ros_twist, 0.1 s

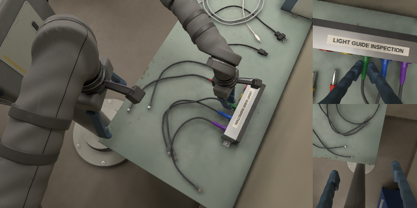R 392 -139 327, 0 0 -100, 0 -100 0, 124. L 727 46 43, 30 -10 -95, -32 -95 0, 10. Camera 570 -287 829, -13 33 -93, 98 21 -7

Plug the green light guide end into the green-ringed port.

right_twist: {linear: {x: 0.000, y: -0.001, z: 0.000}, angular: {x: 0.00, y: 0.00, z: 0.00}}
right_gripper: {position: 0.124}
left_twist: {linear: {x: 0.000, y: -0.001, z: 0.000}, angular: {x: 0.00, y: 0.00, z: 0.00}}
left_gripper: {position: 0.027}
